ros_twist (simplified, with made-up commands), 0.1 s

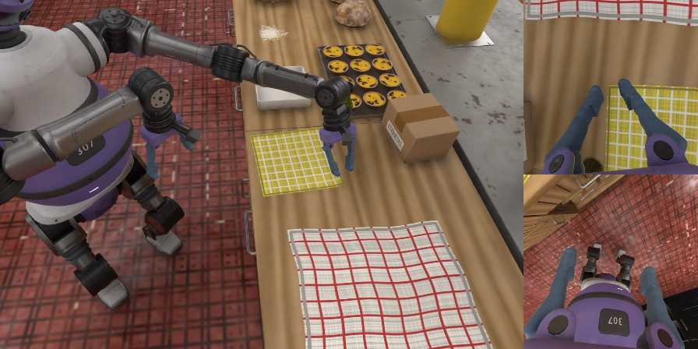R 437 88 174, 0 0 -100, 0 -100 0, 100. L 739 411 69, 43 -19 -88, -44 -90 -2, 26. Camera 986 -233 871, -39 48 -79, 77 64 0

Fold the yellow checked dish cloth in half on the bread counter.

right_twist: {linear: {x: 0.000, y: 0.000, z: 0.000}, angular: {x: 0.00, y: 0.00, z: 0.00}}
right_gripper: {position: 0.100}
left_twist: {linear: {x: 0.008, y: -0.005, z: -0.002}, angular: {x: -0.01, y: 0.08, z: 0.05}}
left_gripper: {position: 0.026}
